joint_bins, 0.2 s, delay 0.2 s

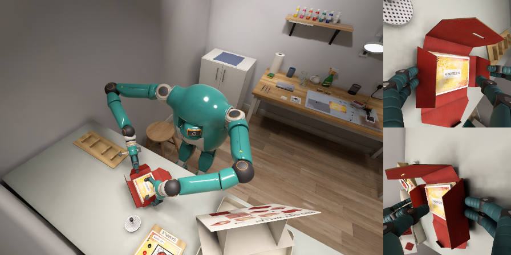R joints 74 85 -79 129 -137 21 37, 462 -151 53, 47 59 -66, -40 -52 -75, 59, tips 0 -39 138, 12 37 138, -12 38 138. L joints 101 52 -89 89 -58 44 -71, 527 1 76, -3 -61 -79, -40 -72 57, 103, tips 0 61 146, 12 -60 147, -12 -60 147. Torso joints 434. Base. Camera 857 366 981, -66 -32 -68, -50 86 7

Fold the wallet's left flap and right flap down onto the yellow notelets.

138 124 125 127 140 136 123 121 128 128 128 128 128 128 128 128 128 136 128 121 138 116 120 143 210 128 128 128 128 128 128 128 128 128 128 128 128 128
